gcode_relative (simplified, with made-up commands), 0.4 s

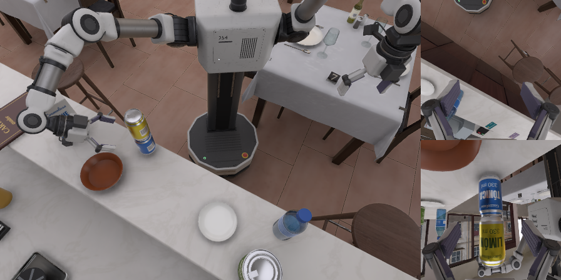R 533 -455 129, -10 81 -58, -99 -12 0, 96. L 563 247 314, 0 0 -100, 0 100 0, 96. Camera 964 -186 818, -49 5 -87, 8 100 1

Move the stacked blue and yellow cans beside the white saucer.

T1 G91 G1 X-1.1 Y8.2 Z-5.1
